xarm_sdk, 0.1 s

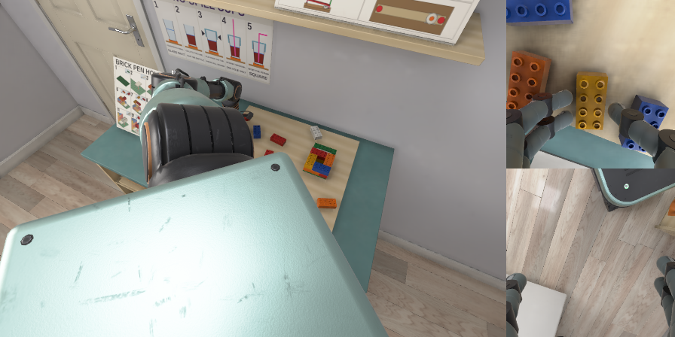R 248 -331 744, 0 0 -100, 34 94 0, 126, tips 0 -75 146, 12 74 147, -12 74 147. L 220 737 844, 0 0 -100, -40 -92 0, 35, tips 0 26 145, 12 -26 146, -12 -25 147. Base. Head 71 55. Camera 74 69 1587, 19 53 -82, 94 -33 0
right.set_servo_cartesian([248.4, -331.5, 743.5, -179.9, -0.1, 159.9])
right.set_gripper_position(850)
right.move_thumb(0.0, -74.9, 145.6)
right.move_index(11.5, 73.7, 146.7)
right.move_middle(-11.5, 73.7, 146.7)
left.set_servo_cartesian([220.1, 736.6, 844.1, -180.0, -0.2, -23.4])
left.set_gripper_position(233)
left.move_thumb(0.0, 26.2, 145.2)
left.move_index(11.5, -25.9, 146.2)
left.move_middle(-11.5, -25.0, 146.6)
base.move(0.0, 0.0, 0.0)
head.move(70.8, 55.5)

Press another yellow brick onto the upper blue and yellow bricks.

right.set_servo_cartesian([248.5, -331.6, 743.5, -179.9, -0.1, 159.9])
right.move_index(11.5, 73.6, 146.8)
right.move_middle(-11.5, 73.6, 146.8)
left.set_servo_cartesian([220.1, 737.0, 833.6, -179.8, 0.0, -23.5])
left.set_gripper_position(184)
left.move_thumb(0.0, 22.3, 145.2)
left.move_index(11.5, -22.1, 146.2)
left.move_middle(-11.5, -20.1, 146.1)
